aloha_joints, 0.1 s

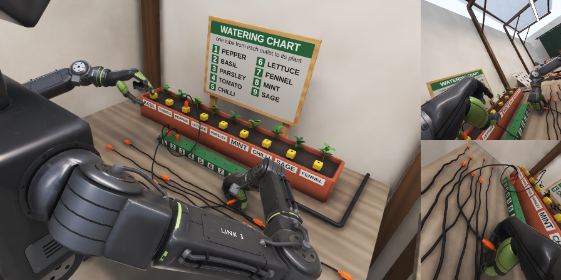R joints 51 47 -64 84 91 -55 -47, 499 -190 -5, 0 0 -100, 33 94 0, 14, tips 16 19 106, 19 52 107, 7 43 74, -10 40 66, -22 39 59. L joints 26 56 -20 108 123 -40 -44, 482 165 253, 26 -72 -64, -45 50 -74, 23, tips 15 -20 125, 16 -73 125, 6 -43 75, -10 -40 66, -21 -39 59. Torso joints 414. Base. Camera -97 -470 664, 70 45 -56, 58 -81 8
[0.462, 0.974, -0.347, 1.883, 2.150, -0.704, -0.770, 0.24, 0.015, -0.020, 0.125, 0.016, -0.073, 0.125, 0.006, -0.043, 0.075, -0.010, -0.040, 0.066, -0.021, -0.039, 0.059, 0.891, 0.816, -1.122, 1.474, 1.594, -0.966, -0.828, 0.14, 0.016, 0.019, 0.106, 0.019, 0.052, 0.107, 0.007, 0.043, 0.074, -0.010, 0.040, 0.066, -0.022, 0.039, 0.059, 0.414, 0.000, 0.000, 0.000]

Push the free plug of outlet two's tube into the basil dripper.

[0.462, 0.974, -0.347, 1.883, 2.150, -0.704, -0.770, 0.23, 0.015, -0.021, 0.125, 0.016, -0.073, 0.125, 0.007, -0.043, 0.074, -0.010, -0.040, 0.067, -0.021, -0.039, 0.059, 0.890, 0.816, -1.124, 1.473, 1.592, -0.966, -0.828, 0.11, 0.016, 0.023, 0.106, 0.019, 0.050, 0.106, 0.006, 0.044, 0.074, -0.010, 0.040, 0.065, -0.021, 0.039, 0.059, 0.414, 0.000, 0.000, 0.000]
